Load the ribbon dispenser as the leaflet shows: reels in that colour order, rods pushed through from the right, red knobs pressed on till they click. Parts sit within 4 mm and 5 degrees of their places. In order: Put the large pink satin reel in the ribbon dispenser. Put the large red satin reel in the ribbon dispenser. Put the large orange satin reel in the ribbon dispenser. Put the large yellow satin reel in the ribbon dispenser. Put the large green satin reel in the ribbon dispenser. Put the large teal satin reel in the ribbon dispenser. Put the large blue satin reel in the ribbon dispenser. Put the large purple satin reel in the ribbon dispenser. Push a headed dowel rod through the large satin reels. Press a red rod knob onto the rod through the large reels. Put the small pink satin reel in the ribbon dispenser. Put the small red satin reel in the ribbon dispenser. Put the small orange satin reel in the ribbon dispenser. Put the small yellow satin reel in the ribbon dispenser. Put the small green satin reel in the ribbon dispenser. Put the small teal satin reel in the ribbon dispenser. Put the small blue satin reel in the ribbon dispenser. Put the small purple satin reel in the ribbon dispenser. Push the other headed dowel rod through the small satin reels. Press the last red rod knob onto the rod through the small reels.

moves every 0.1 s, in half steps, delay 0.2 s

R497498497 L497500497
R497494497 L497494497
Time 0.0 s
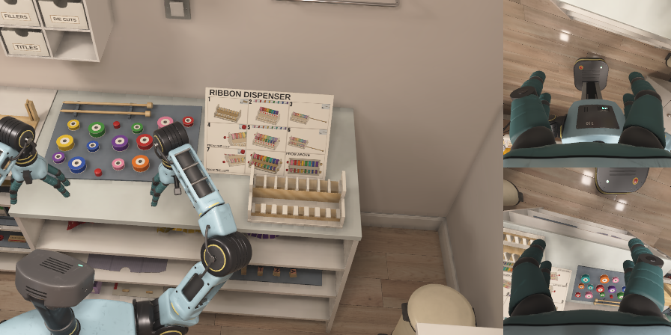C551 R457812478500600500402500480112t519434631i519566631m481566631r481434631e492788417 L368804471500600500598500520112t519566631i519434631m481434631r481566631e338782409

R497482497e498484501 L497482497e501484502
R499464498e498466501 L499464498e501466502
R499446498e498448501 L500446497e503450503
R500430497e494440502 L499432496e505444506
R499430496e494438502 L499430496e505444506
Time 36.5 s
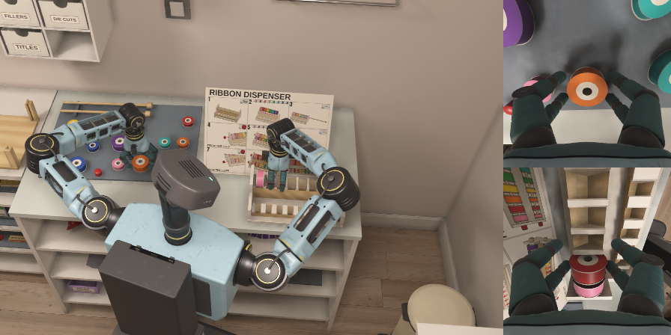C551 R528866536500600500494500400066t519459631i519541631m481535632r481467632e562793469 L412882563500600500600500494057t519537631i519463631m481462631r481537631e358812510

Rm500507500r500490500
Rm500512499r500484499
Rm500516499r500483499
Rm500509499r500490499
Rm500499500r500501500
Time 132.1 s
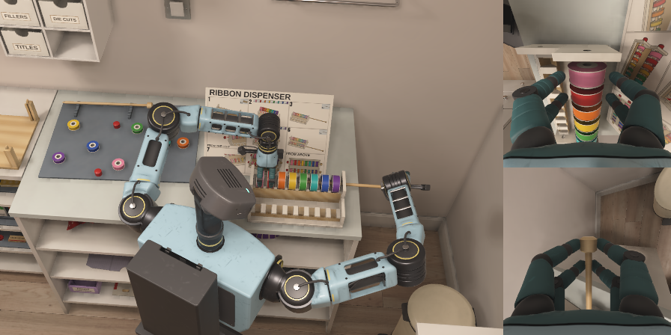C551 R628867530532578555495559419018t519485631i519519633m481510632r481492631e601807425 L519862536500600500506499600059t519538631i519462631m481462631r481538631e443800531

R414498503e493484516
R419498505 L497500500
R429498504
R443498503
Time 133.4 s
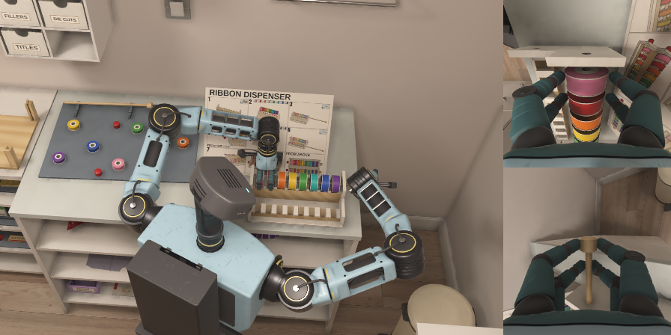C551 R603867531531578554495559419018t519485631i519519633m481510632r481492631e600804428 L519866537500600500506500600059t519538631i519462631m481462631r481538631e443801532

Rt500498499i500503500m500504500r500496500
Rt500496499i500505500m500506500r500494500
Rt500491499i500506499m500513499r500487500
Rt500495500i500502499m500510499
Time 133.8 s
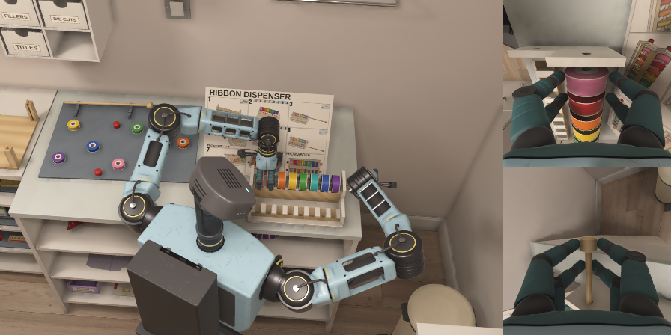C551 R603867531531578555495559419023t519483631i519521633m481511632r481491631e600804429 L519866537500600500506500600059t519538631i519462631m481462631r481538631e443801532

Rt500499500i500499498
R502498499
R519498498501496504500t500501500i500498499
R542500494502492509500
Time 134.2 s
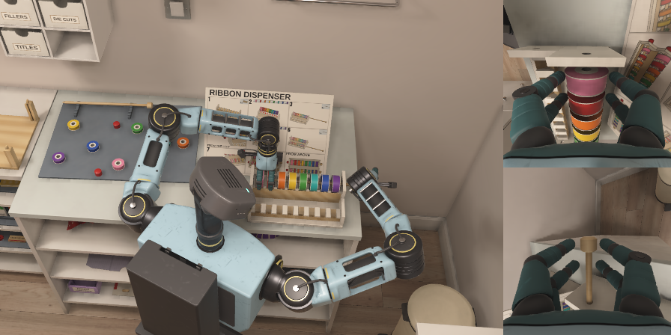C551 R603867531531578555495559419032t519476631i519525632m481522631r481479631e600804428 L519866537500600500506500600059t519538631i519462631m481462631r481538631e443801532

R569502493501488514500
R587500493502486519500
R588494498502484522500
R578484506502484524500
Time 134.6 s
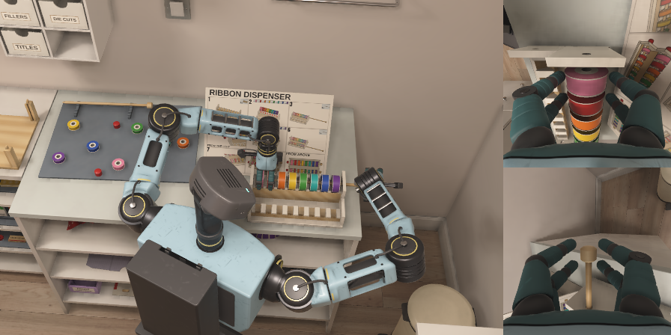C551 R608867531526579556495559419030t519478631i519523631m481523631r481478631e601806426 L519866537500600500506500600059t519538631i519462631m481462631r481538631e443801532

R545476515503484523500
R514472520504484520500
R480478516
R455486511
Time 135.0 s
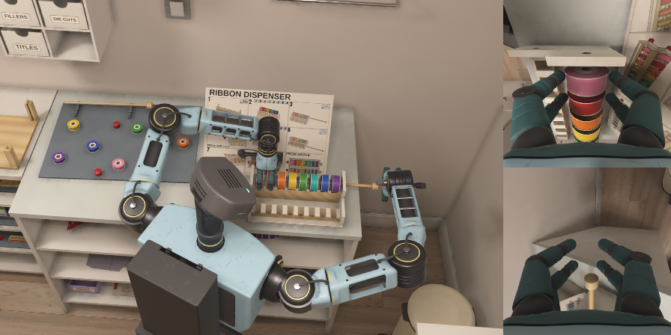C551 R621866532511581557495558419030t519477631i519523631m481523631r481478631e602809425 L519866536500600500506500600059t519538631i519462631m481462631r481538631e443801532

R438492507503498503500 L497498497
R431494504
R427498503e497484505
R429498501
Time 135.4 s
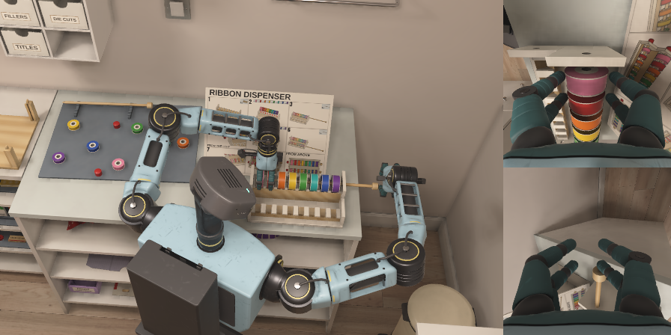C551 R616864534504581559495559419030t519477631i519523631m481523631r481478631e602809426 L519866536500600500506500600059t519538631i519462631m481462631r481538631e443801532

R434498502 L497500500
R444498501
R462498500
hold
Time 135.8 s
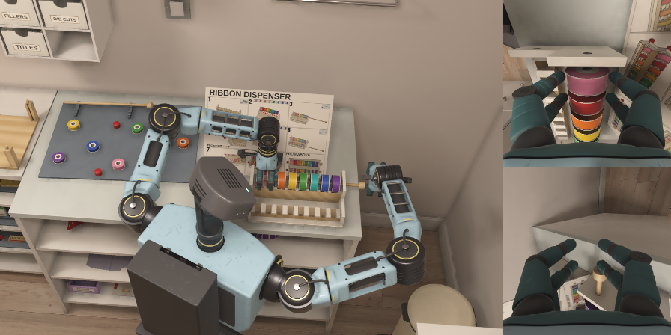C551 R606863535504580559495559420030t519477631i519523631m481523631r481478631e601807426 L519866536500600500506500600059t519538631i519462631m481462631r481538631e443801532

hold
hold
hold
R497498500
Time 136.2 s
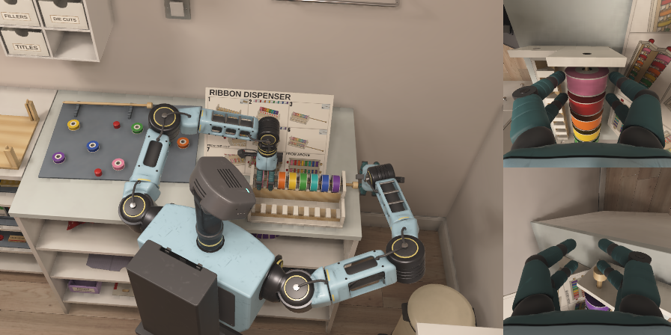C551 R601863535504581559495559420030t519477631i519523631m481523631r481478631e601806426 L519866536500600500506500600059t519538631i519462631m481462631r481538631e443801532

R494498499
R490498500
R487498500
R484498500
R486498499
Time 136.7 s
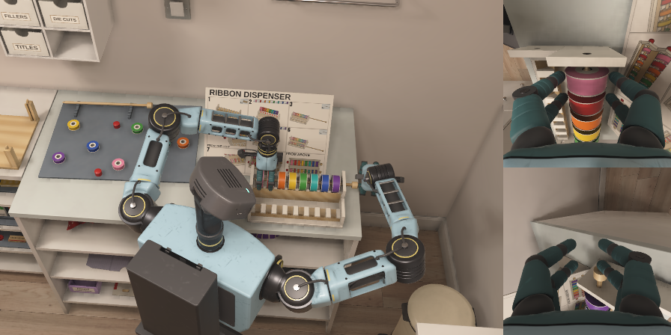C551 R601863535504581559495559420030t519477631i519523631m481523631r481478631e601806427 L519866536500600500506500600059t519538631i519462631m481462631r481538631e443801532

R487498500
R489498499
R489500499
R489500499
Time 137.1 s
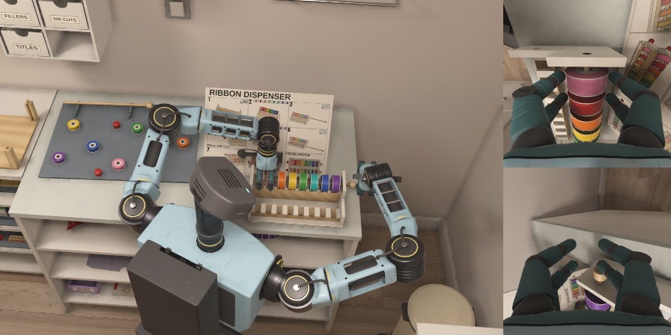C551 R599863535504581559495559420030t519477631i519523631m481523631r481478631e601806427 L519866536500600500506500600059t519538631i519462631m481462631r481538631e443801532

R489498499
R487498500
R487498500
R497498500
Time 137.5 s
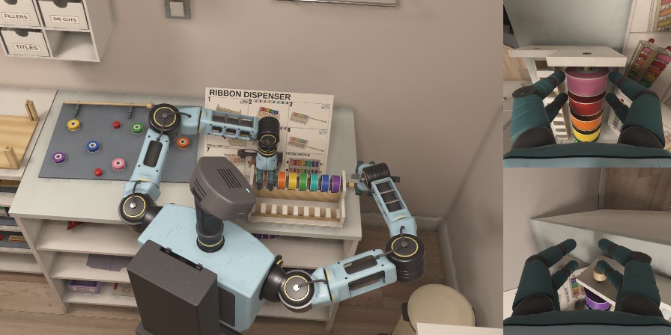C551 R598864535504581559495559420030t519477631i519523631m481523631r481478631e601805427 L519866536500600500506500600059t519538631i519462631m481462631r481538631e443801532

hold
R499498498
hold
hold
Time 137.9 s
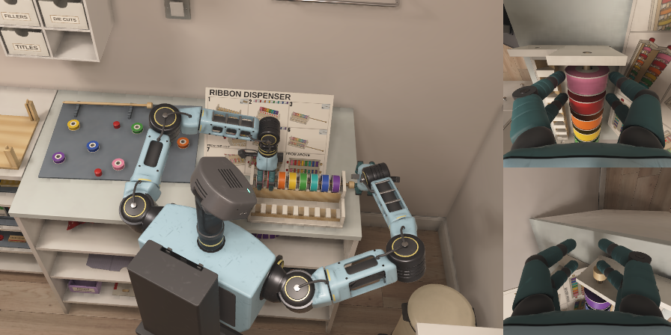C551 R598864535504581559495559420030t519477631i519523631m481523631r481478631e601805427 L519866536500600500506500600059t519538631i519462631m481462631r481538631e443801532

hold
Lt500495500i500505500m500505500r500495500
hold
Lt500495500i500505500m500505500r500495500
Lt500499500i500501500m500501500r500499500
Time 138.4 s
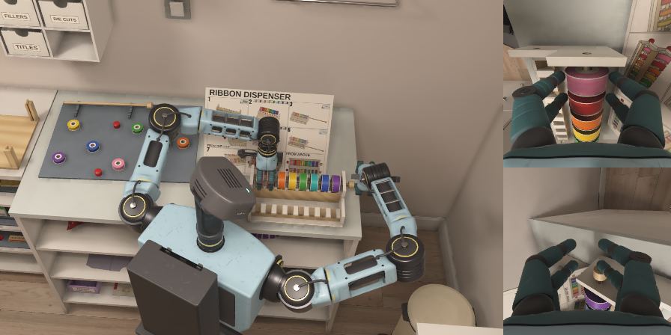C551 R598864535504581559495559420030t519477631i519523631m481523631r481478631e601806427 L519866536500600500506500600058t519537631i519463631m481462631r481537631e443801532

Lt500496499i500506499m500506499r500494499
Lt500495499i500508499m500508499r500493499
hold
hold
Rm500499500
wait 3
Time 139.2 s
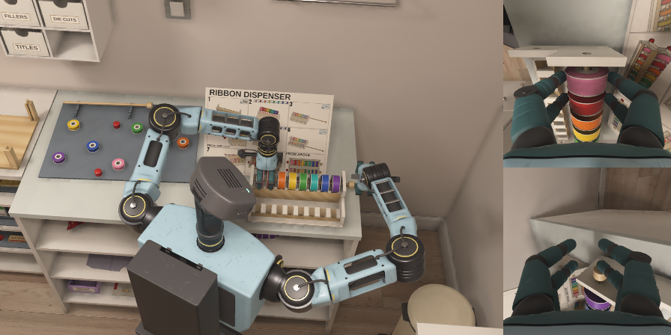C551 R598864535504581559495559420030t519477631i519523631m481523631r481478631e601806427 L519866536500600500506500600053t519535631i519465631m481465631r481534631e443801532

Rm500500501 L497498500
L497496500
hold
L497494500
hold
Rm500500499
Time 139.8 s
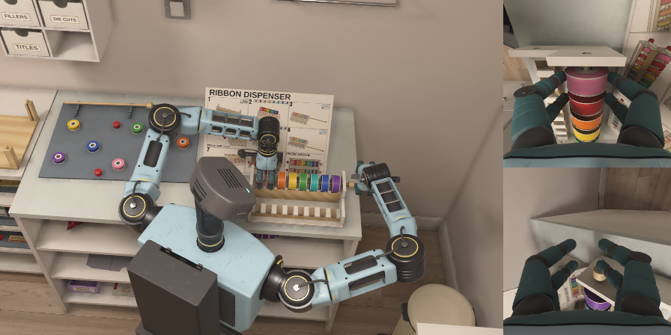C551 R598864535504581559495559420030t519477631i519523631m481522632r481478631e601806427 L519866536500600500506500600053t519535631i519465631m481465631r481534631e443801532

hold
L499502498
L499504498
hold
hold
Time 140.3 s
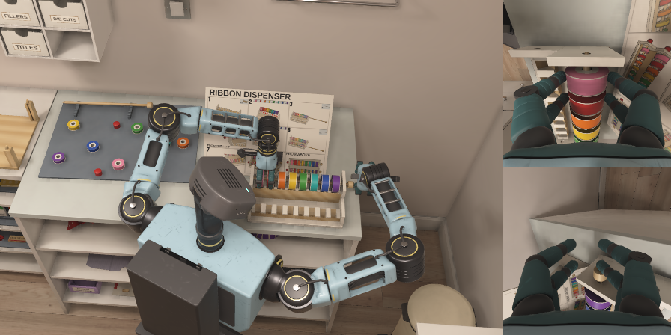C551 R598864535504581559495559420030t519477631i519523631m481522631r481478631e601806427 L519866537500600500506500600053t519535631i519465631m481465631r481534631e443801532

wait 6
Lt500498500i500504500m500503500r500497500
Lt500499500i500499500m500501500r500501500
Lt500502500i500498500m500498500r500502500
Lt500503500i500497500m500497500r500503500
hold
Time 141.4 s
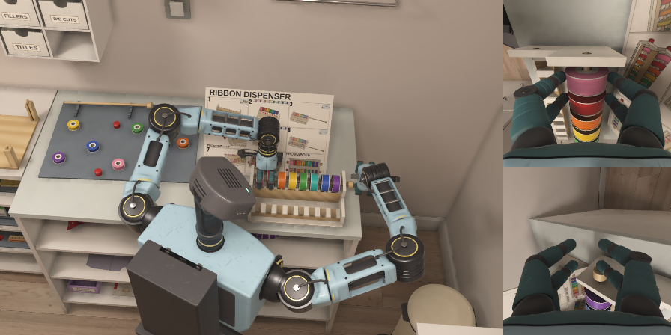C551 R598864535504581559495559420030t519477631i519523631m481522631r481478631e601806427 L519866536500600500506500600055t519535631i519464631m481464631r481535631e443801532

Li500499500
L497492497
R494498499 L497480497
R489498499 L494460499
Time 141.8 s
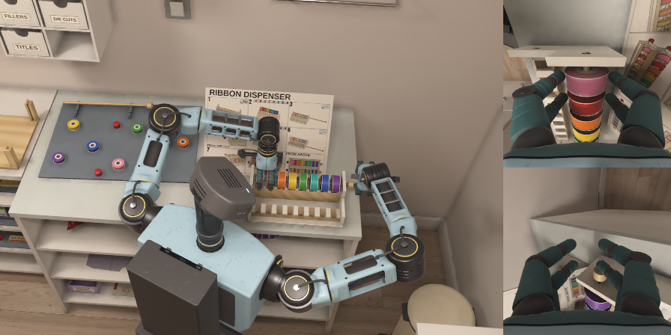C551 R598864535504581559495559420030t519477631i519523631m481522631r481478631e601806427 L519866536500600500506500600059t519538631i519462631m481462631r481537631e443801532

R484498500 L490438503501502502500
R482498500 L474430509504508502500
R484498500 L450438518508514506500
R487500500 L419458530510522510500
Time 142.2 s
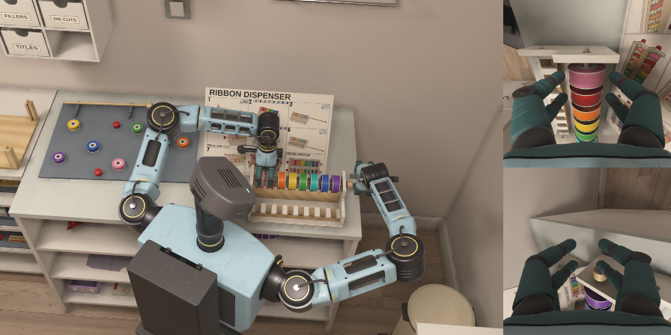C551 R596864535504581559495559420030t519477631i519523631m481522631r481478631e601805427 L518860537500600500507500600060t519538631i519462631m481462631r481537631e442799531

L394480540514530514500
L374496548517536517500
R496498498 L364506552520540518500
R496498498 L361508554521540519500e395504488
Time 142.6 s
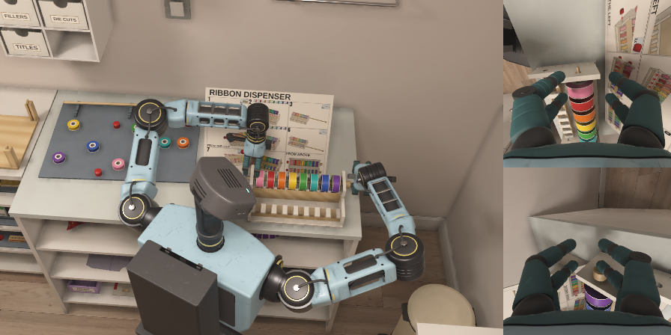C551 R595864535504581559495559420030t519477631i519523631m481522631r481478631e600805428 L506854542496600507519494598060t519538631i519462631m481462631r481537631e434796531

L358510554521540519500
Rm500501501 L358510554519540520500
L360510553519540520500
L358510554521540519500
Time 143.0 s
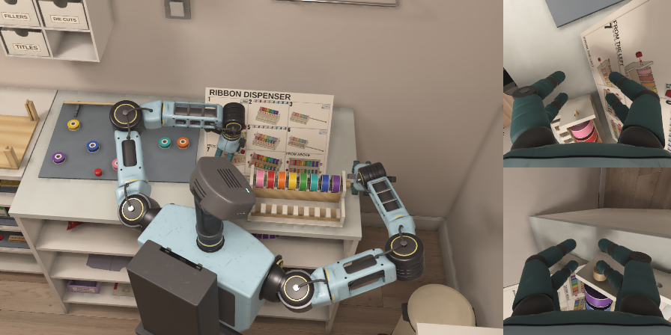C551 R595864535504581559495559420030t519477631i519523631m481522631r481478631e601805428 L485855550490598519540486591060t519538631i519462631m481462631r481537631e417797530

Rm500501500 L357512552521540519500
L358512554522540521500
L360512553522540521500
L362512558522540521500
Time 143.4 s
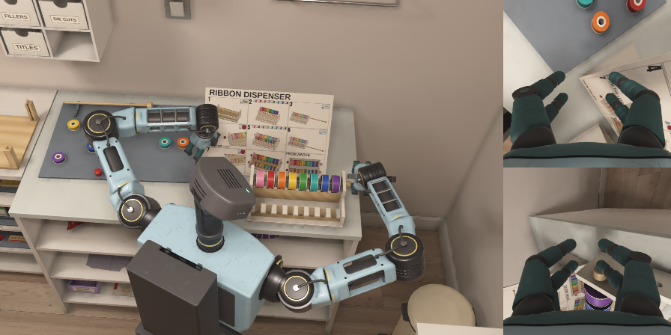C551 R595864535504581559495559420030t519477631i519523631m481522631r481478631e600805428 L463856559486594532560482578060t519538631i519462631m481462631r481537631e399802524

L364512564521540519500
L368514572521540519500
L370514578522540521500
L372514581522540521500
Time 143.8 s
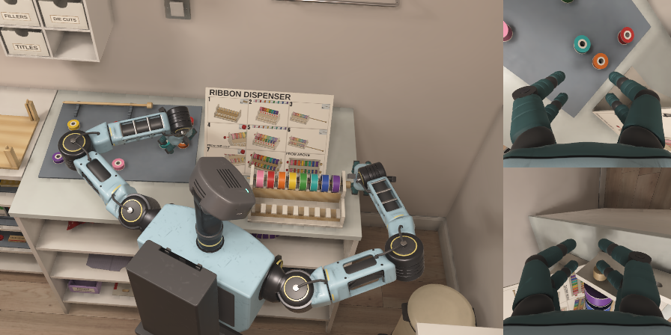C551 R595864535504581559495559420030t519477631i519523631m481522631r481478631e600805428 L442858569486588545577481561060t519538631i519462631m481462631r481537631e382812514

Rm500502500 L374514582522540521500
L372514584522540521500e466554433
L372514584524540519500
L373514585524540519500
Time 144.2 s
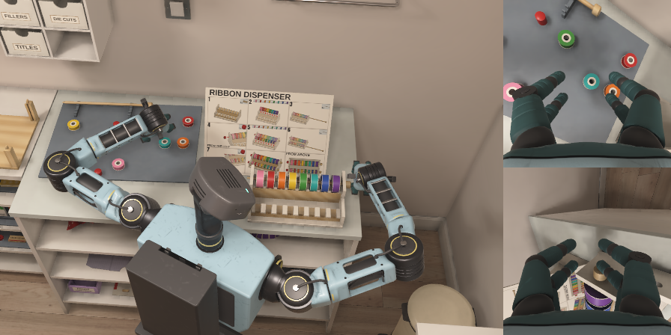C551 R595864535504581559495559420030t519477631i519523631m481523631r481478631e600805428 L423860582489582557590484541060t519538631i519462631m481462631r481538631e373821502

L373516585524540519500
L373516585524540519500
L375514584524540519500e496514485
L383516578522538518500
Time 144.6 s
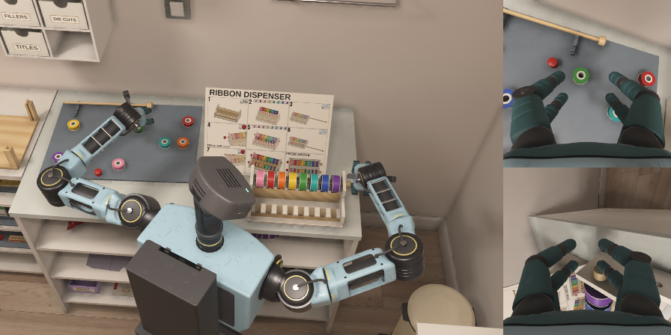C551 R595864535504581559495559420030t519477631i519523631m481523631r481478631e600805428 L405862596495574567598489519060t519538631i519462631m481462631r481538631e369828494

L398520565520532515500
L423524548514522511500
L450522530511514507500
Rm500501501 L473516514507506505500
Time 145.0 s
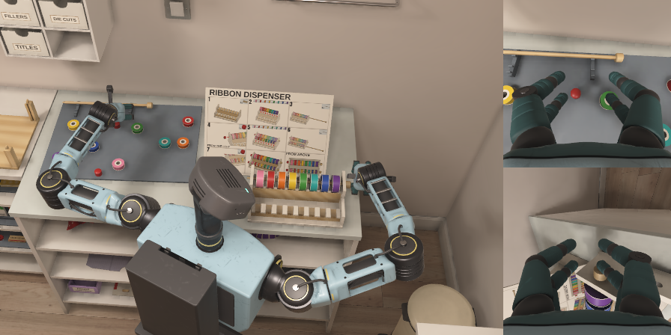C551 R595864536504581559495559420030t519477631i519523631m481523631r481478631e600805428 L388866608503567574600497498060t519538631i519462631m481462631r481538631e369829492

L487510506
hold
hold
Rm500501500
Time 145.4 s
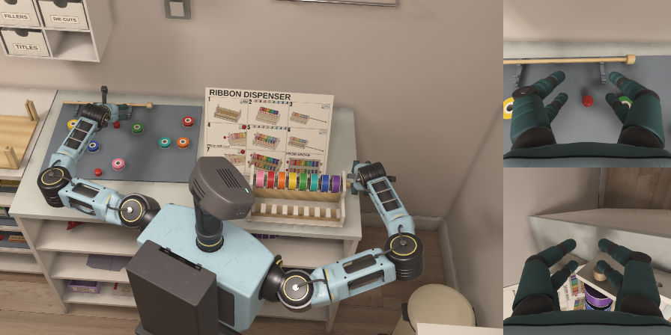C551 R595864535504581559495559420030t519477631i519523631m481523631r481478631e600805428 L383868611505565576600500494060t519538631i519462631m481462631r481538631e369828493

hold
hold
hold
L500500497
L503498497
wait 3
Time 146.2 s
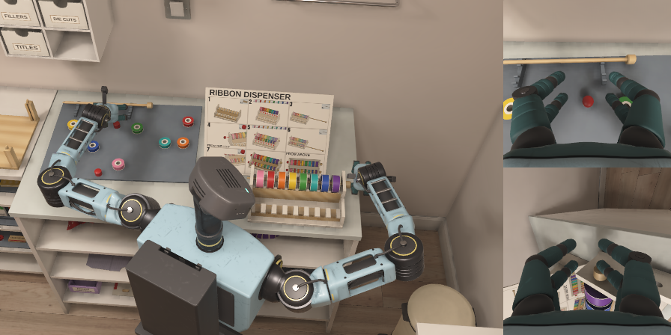C551 R595864535504581559495559419030t519477631i519523631m481522631r481478631e600805428 L383868611504564576600500494060t519538631i519462631m481462631r481538631e369828493

L500498497
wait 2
L500508497t500488500i500512500m500512500r500488500
L502520499
L503532497t500488500i500512500m500512500r500488500
L503540497t500497499i500506499m500505499r500494499
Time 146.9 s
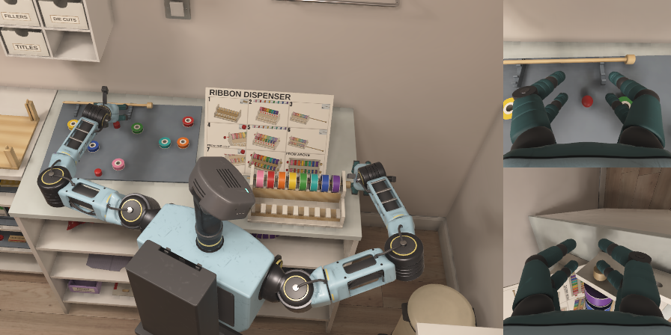C551 R595864535504581559495559420030t519477631i519523631m481522631r481478631e600805428 L383869611504564576600500494056t519536631i519463631m481463631r481536631e369828493

L503542497t500488497i500519495m500519495r500481495
L502540499t500496499i500506498m500505499r500494498
L500534497t500489497i500516495m500516496r500484495e502484509
L499526498t500504502i500494502m500495502r500507502
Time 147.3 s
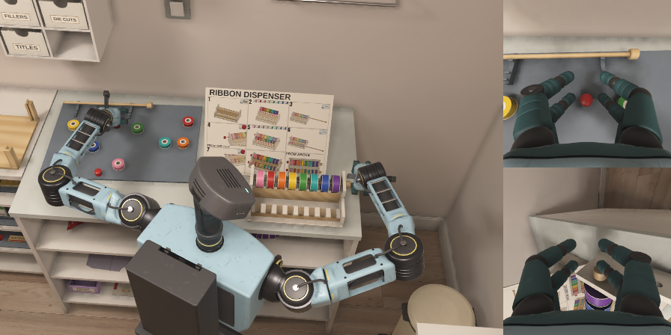C551 R595864535504581559495559419030t519477631i519523631m481522631r481478631e600805428 L384874611504564576600500494030t519523630i519477630m481476630r481522630e369828494

L500516497
Rm500502500 Lm500491503r500511503
hold
Lm500498501r500502501
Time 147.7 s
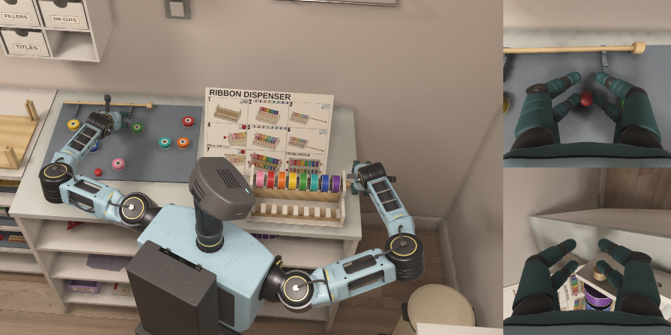C551 R595864535504581559495559420030t519477631i519523631m481522631r481478631e600805428 L384879611504564576600500494023t519521630i519482630m481480630r481519630e369826495

Rm500501500
Lm500501500r500499500
Lm500509500r500493500
Lm500510500r500491500
Lm500510500r500491500
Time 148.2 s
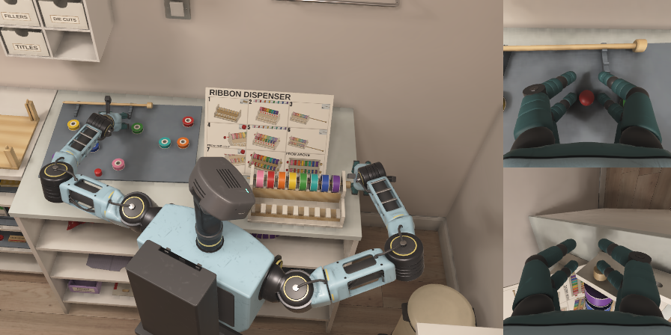C551 R595864536504581559495559420030t519477631i519523631m481523631r481478631e600805428 L384879611504564576600500494029t519523631i519477631m481476631r481524631e369826495

Lm500508499r500491499
Lm500512498r500490499
Lm500512497r500489498
hold
hold
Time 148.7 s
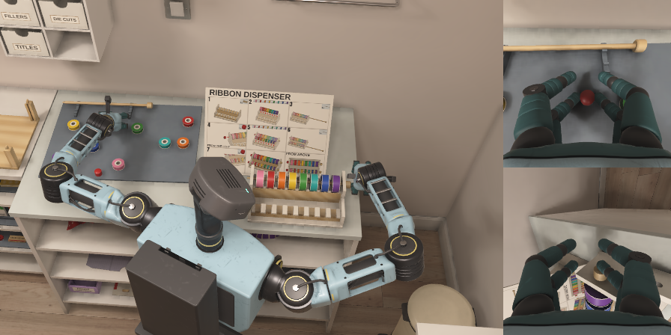C551 R595864535504581559495559420030t519477631i519523631m481523631r481478631e600805428 L384879611504564576600500494029t519523631i519477631m481483633r481519633e369826495

Lr500489497
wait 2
L499488498
L502476496
L511462491496496495500
L525452483492492491500
L542454469486486486500
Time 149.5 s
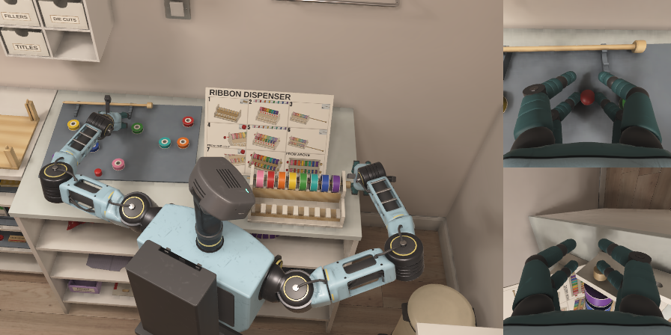C551 R595864536504581559495559420030t519477631i519523631m481523631r481478631e600805428 L384878611504565576600500494029t519523631i519477631m481483633r481519633e369826495

L560462456479480481500
Rm500501501 L572472446474476477500
L581478441471472474500
L584482439467470473500
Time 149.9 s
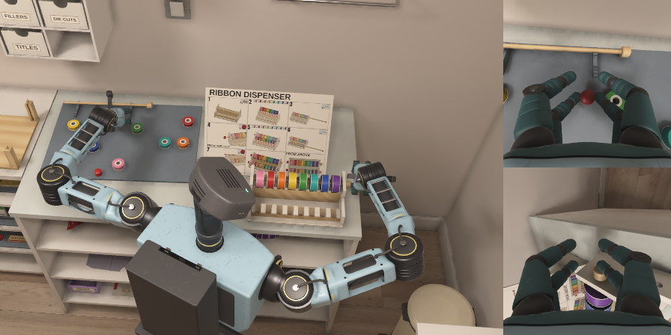C551 R595864536504581559495559420030t519477631i519523631m481523631r481478631e600805428 L389872607504569572600493501029t519523631i519477631m481483633r481519633e369826493

L586484438467470473500
L587484436466470471500
Rm500501500 L587484436467470473500
L587484436466470471500
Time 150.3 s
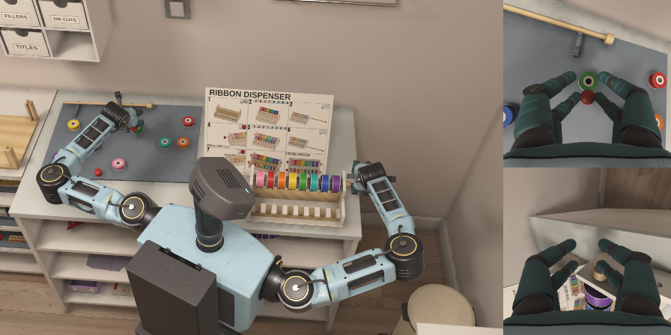C551 R595864535504581559495559420030t519477631i519523631m481523631r481478631e600805428 L400869599504577563597482515029t519523631i519477631m481483633r481519633e369825494

L586484438466470471500
L586486438466472471500
L586486438467472473500
L587486436467472473500
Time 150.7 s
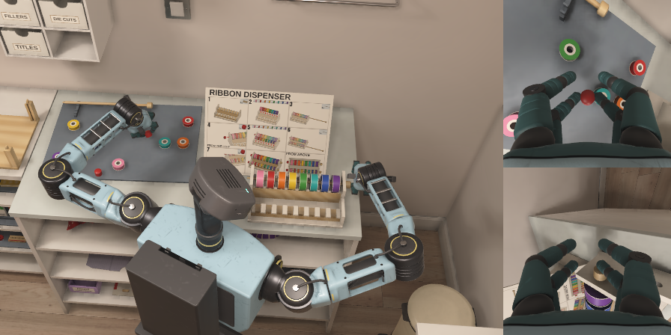C551 R595864535504581559495559419030t519477631i519523631m481523631r481478631e600805428 L416867588508587548588471537029t519523631i519477631m481483633r481519633e370823497

L587486436466470471500
Rm500501500 L587486436466470471500
L586486438466470471500
L585486436466470471500
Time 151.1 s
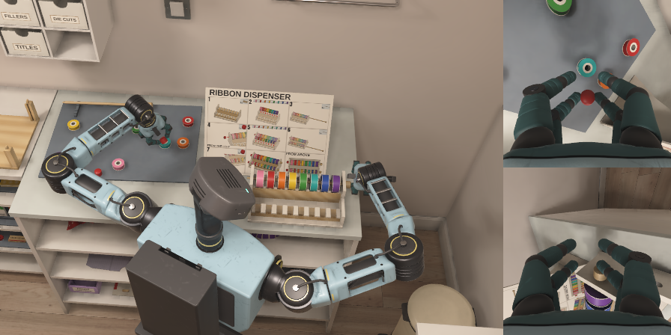C551 R595864535504581559495559419030t519477631i519523631m481523631r481478631e600805428 L429865579515593535577467555029t519523631i519477631m481483633r481519633e372821501

L585486436468470470500
L586486435468470470500
L585486436468470470500
L586486438466472471500
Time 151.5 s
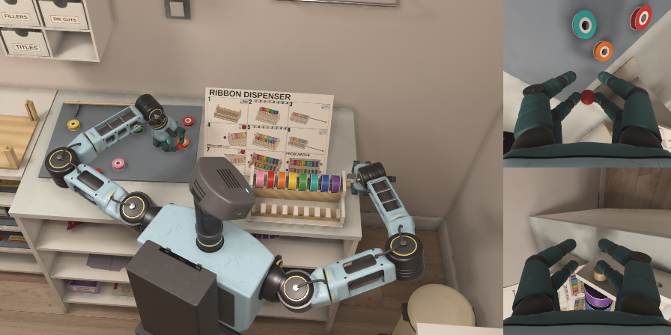C551 R595864535504581559495559419030t519477631i519523631m481523631r481478631e600805428 L443863569525594522561467572029t519523631i519477631m481483633r481519633e374819504

L586486438466472471500
L585486436466470471500
L586486435468470470500e511488514
Re498494501 L585488436468470470500e510488512
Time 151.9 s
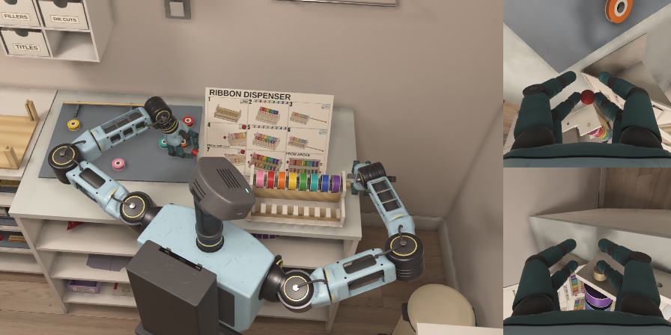C551 R595864535504581559495559420030t519477631i519523631m481523631r481478631e600805428 L456861559536593511544473586029t519523631i519477631m481483633r481519633e376818507

Rm500501500 L585488436468470470500e512490511
L585488436468470470500e512492511
L585486436468472470500
L581488441470474473500
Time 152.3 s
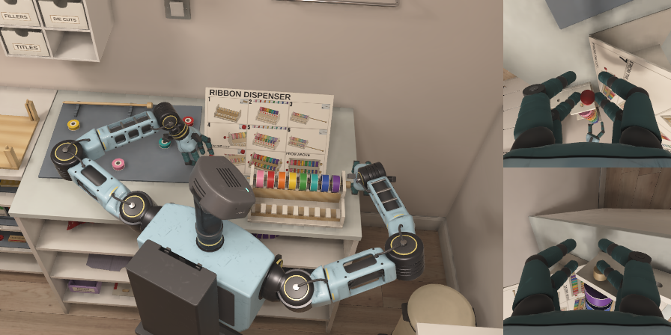C551 R595864535504581559495559420030t519477631i519523631m481522631r481478631e600805428 L470859550549587503526483595029t519523631i519477631m481483633r481519633e377817509

L578490450474478477500
L566496464482484484500
L554500477
L537502488
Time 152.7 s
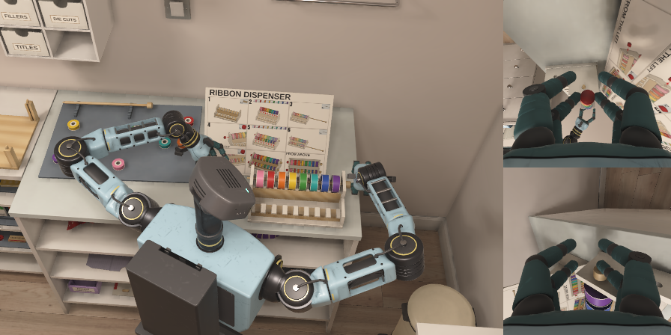C551 R595864535504581559495559420030t519477631i519523631m481522631r481478631e600805428 L483857541561579497510495599029t519523631i519477631m481483633r481519633e379815511

L523502494
hold
hold
L502500499
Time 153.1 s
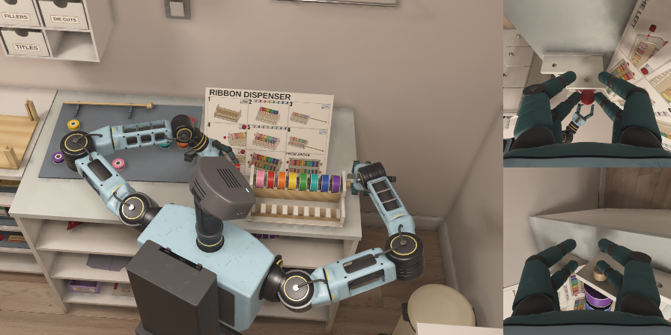C551 R595864535504581559495559420030t519477631i519523631m481522631r481478631e600805428 L490857538564577496506500600029t519523631i519477631m481483633r481519633e383814515

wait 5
L497500497
hold
hold
hold
L499516498
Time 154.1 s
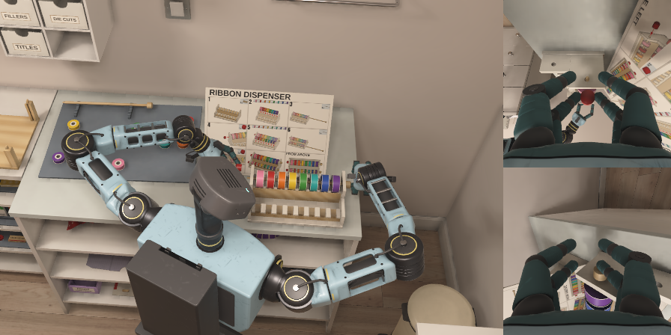C551 R595864535504581559495559420030t519477631i519523631m481522631r481478631e600805428 L491857538564577496506500600029t519523631i519477631m481483633r481519633e383814515

L500532497
L502550496
L505558496
Rm500502501 L507554496
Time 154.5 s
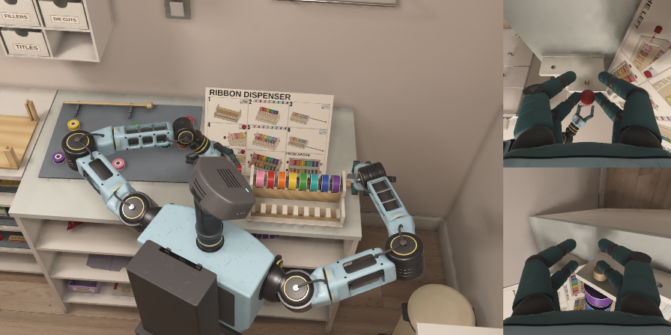C551 R595864535504581559495559420030t519477631i519523631m481522631r481478631e600805428 L491860538564577496506500600029t519523631i519477631m481483633r481519633e383814515

L509544498e513500513
L513528497e517494515
L514514499e517490515
Rm500501500 L516506497
